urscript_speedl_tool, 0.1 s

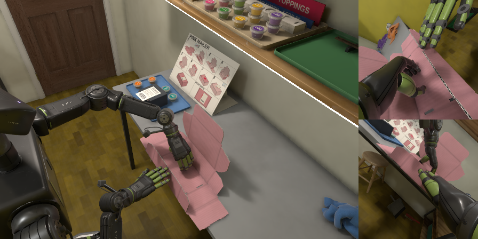R -120 967 617, 26 92 29, 62 -39 68, 31, tips 55 104 74, 27 143 97, 4 157 98, -18 145 97, -40 123 85. L 2 957 745, 12 99 5, -45 1 89, 43, tips 16 -18 124, 21 -76 125, 4 -77 125, -13 -77 122, -28 -79 109. Base. Camera 1775, 0 68 73, 100 0 0

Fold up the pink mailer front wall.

speedl(in_tool([0.074, -0.035, -0.059, 0.32, -0.02, 0.11]), a=5) # right
rq_move(174) # right
set_thumb([0.000, 0.000, 0.000]) # right
set_index([0.000, 0.000, 0.000]) # right
set_middle([0.000, 0.000, 0.000]) # right
set_ring([0.000, 0.000, 0.000]) # right
set_little([0.000, 0.000, 0.000]) # right
speedl(in_tool([0.000, 0.000, 0.000, 0.00, 0.00, 0.00]), a=5) # left
rq_move(124) # left
set_thumb([0.000, 0.000, 0.000]) # left
set_index([0.000, 0.000, 0.000]) # left
set_middle([0.000, 0.000, 0.000]) # left
set_ring([0.000, 0.000, 0.000]) # left
set_little([0.000, 0.000, 0.000]) # left
set_base([0.000, 0.000, 0.00])
